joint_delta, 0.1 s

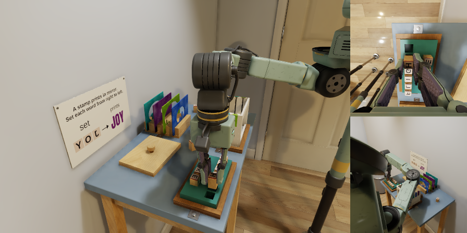R joints -42 102 -85 72 -77 98 9, 328 595 69, -5 -1 -100, 96 29 -5, 19. Torso joints 554. Base. Camera 118 951 420, 60 -67 -44, -75 -66 -3

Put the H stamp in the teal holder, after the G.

R500499499501499499501495 B500500500
